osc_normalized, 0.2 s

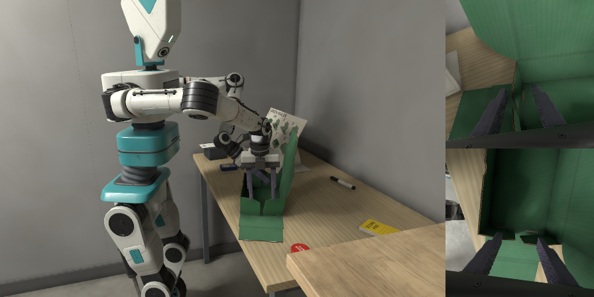R 485 -121 867, 6 7 -100, 100 -1 6, 68. L 505 115 836, 74 7 -67, 6 -100 -4, 50. Base. Camera 475 -1093 1342, -13 95 -29, 99 13 -2

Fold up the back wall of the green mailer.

[-0.009, 0.001, -0.024, 0.001, 0.045, 0.008, -0.07, -0.029, 0.018, -0.076, -0.036, 0.242, -0.051, 0.22, 0.000, 0.000, 0.000]
